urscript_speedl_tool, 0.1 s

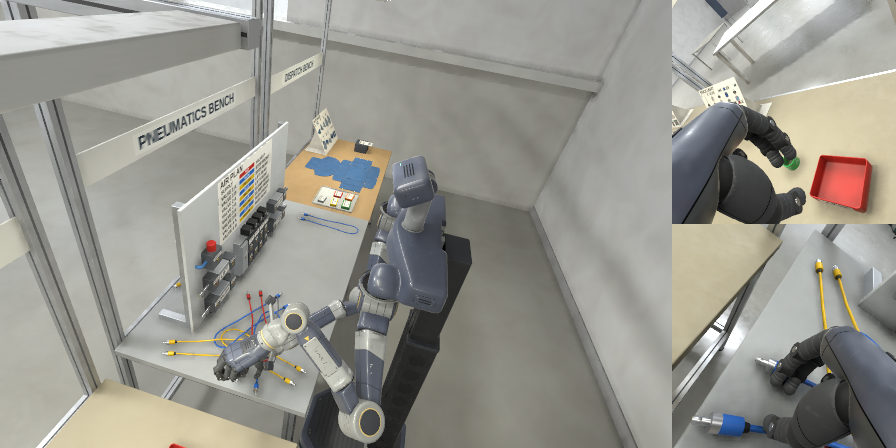R -135 1186 770, -5 99 -11, -97 -2 22, 25, tips 13 24 125, 24 64 125, 6 65 125, -10 40 66, -21 39 59. L -146 893 580, -19 98 -8, 89 21 40, 27, tips 15 -26 124, 23 -68 125, 6 -68 125, -10 -40 66, -22 -39 60. Base. Camera 2047, 8 55 83, 99 -14 0

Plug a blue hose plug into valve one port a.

speedl(in_tool([0.015, -0.006, 0.001, 0.00, 0.00, 0.00]), a=5) # right
rq_move(194) # right
set_thumb([0.000, 0.000, 0.000]) # right
set_index([0.000, 0.000, 0.000]) # right
set_middle([0.000, 0.000, 0.000]) # right
set_ring([0.000, 0.000, 0.000]) # right
set_little([0.000, 0.000, 0.000]) # right
speedl(in_tool([0.000, 0.000, 0.000, 0.00, 0.00, 0.00]), a=5) # left
rq_move(182) # left
set_thumb([0.000, 0.000, 0.000]) # left
set_index([0.000, 0.000, 0.000]) # left
set_middle([0.000, 0.000, 0.000]) # left
set_ring([0.000, 0.000, 0.000]) # left
set_little([0.000, 0.000, 0.000]) # left
set_base([0.000, 0.000, 0.00])
